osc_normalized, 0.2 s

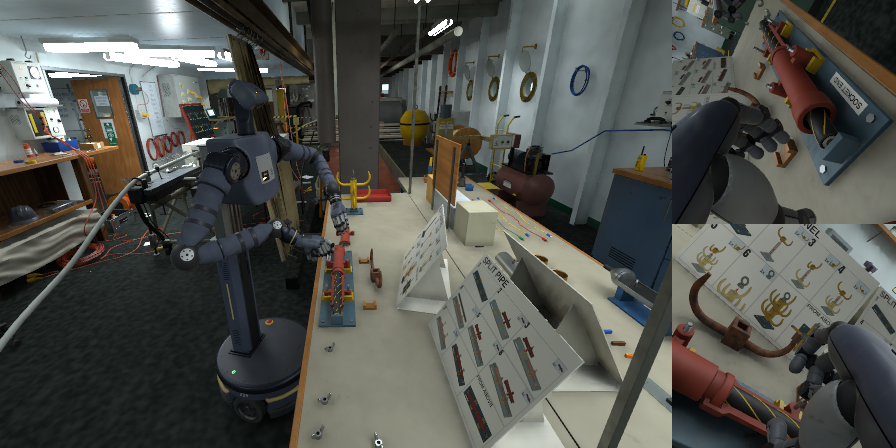R 410 -161 127, 37 11 -92, 90 21 38, 28, tips 16 17 106, 16 77 107, 6 44 74, -10 40 66, -22 39 60. L 393 180 107, 38 -7 -92, -14 98 -14, 64, tips 15 -7 125, 21 -86 125, 4 -87 125, -12 -86 122, -28 -89 109. Base. Camera 767 -1207 708, -26 89 -37, 96 27 -3

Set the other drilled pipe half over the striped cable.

[0.000, 0.294, -0.040, -0.036, -0.018, 0.106, 0.42, 0.000, 0.000, 0.000, 0.000, 0.000, 0.000, 0.000, 0.000, 0.000, 0.000, 0.000, 0.000, 0.000, 0.000, 0.000, -0.018, 0.106, 0.001, 0.090, 0.000, -0.211, -0.33, 0.000, 0.000, 0.000, 0.000, 0.000, 0.000, 0.000, 0.000, 0.000, 0.000, 0.000, 0.000, 0.000, 0.000, 0.000, 0.000, 0.000, 0.000]
